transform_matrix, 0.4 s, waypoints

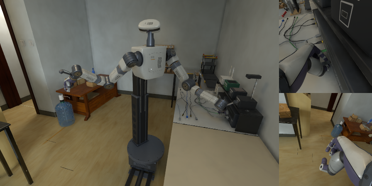R -193 -693 287, 5 -33 -94, -99 -13 0, 11, tips 17 28 106, 17 66 108, 7 43 74, -10 40 66, -21 39 59. L 625 415 40, 37 30 -88, 63 -78 0, 2, tips 14 -35 123, 16 -60 125, 7 -45 62, -10 -43 56, -22 -42 51. Base. Camera 1029 -828 719, -75 54 -39, 59 81 -1
right matrix: 0.123 -0.991 0.047 -0.193 -0.935 -0.131 -0.328 -0.693 0.332 -0.004 -0.943 0.287; gripper: 0.011; thumb: 0.017 0.028 0.106; index: 0.017 0.066 0.108; middle: 0.007 0.043 0.074; ring: -0.010 0.040 0.066; little: -0.021 0.039 0.059
left matrix: 0.686 0.626 0.372 0.625 0.549 -0.780 0.299 0.415 0.478 -0.001 -0.879 0.040; gripper: 0.002; thumb: 0.014 -0.035 0.123; index: 0.016 -0.060 0.125; middle: 0.007 -0.045 0.062; ring: -0.010 -0.043 0.056; little: -0.022 -0.042 0.051
base: 0.000 0.000 0.000

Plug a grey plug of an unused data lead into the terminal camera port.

right matrix: 0.121 -0.992 0.042 -0.191 -0.935 -0.129 -0.330 -0.692 0.332 0.000 -0.943 0.288; gripper: 0.012; index: 0.018 0.066 0.108; ring: -0.010 0.041 0.066
left matrix: 0.684 0.622 0.381 0.632 0.546 -0.783 0.298 0.418 0.484 0.004 -0.875 0.041; gripper: 0.000; thumb: 0.020 -0.070 0.105; index: 0.024 -0.023 0.104; little: -0.021 -0.042 0.051
